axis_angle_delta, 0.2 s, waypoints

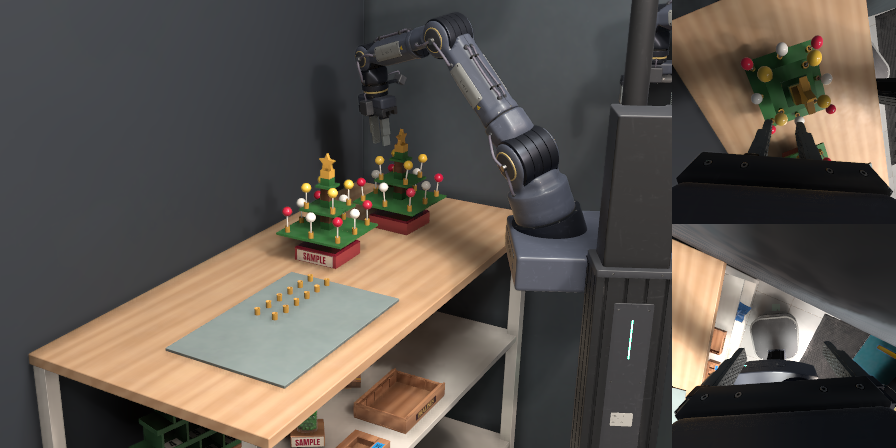R 358 -118 360, 0 0 -100, 0 -100 0, 110. L 452 540 243, -1 -12 -99, -80 -60 8, 33. Base. Camera -2098 464 962, 93 7 -35, 8 -100 0

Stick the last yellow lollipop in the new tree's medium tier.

right position: 0.0 0.0 0.0; rotation: 0.25 -0.97 -0.03 0.1
left position: -0.1 -0.2 1.3; rotation: 0.05 0.00 1.00 8.9
base: 0.0 0.0 0.0
